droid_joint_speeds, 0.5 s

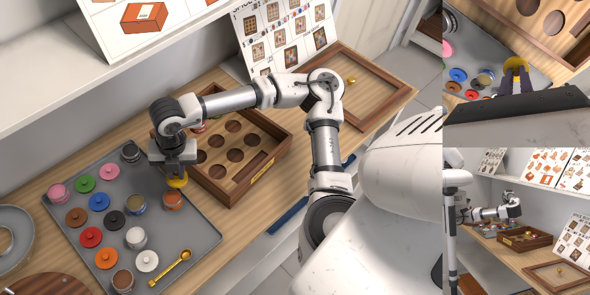R joints 56 100 -78 120 -74 95 -69, 641 44 108, -1 1 -100, -71 -71 0, 15. Torso joints 561. Base. Camera 205 351 967, 39 -42 -82, -73 -68 1

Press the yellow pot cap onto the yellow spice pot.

[0.05, -0.04, -0.07, -0.54, -0.13, 0.07, -0.60, 1.00, 0.000, 0.000, 0.000, 0.000]
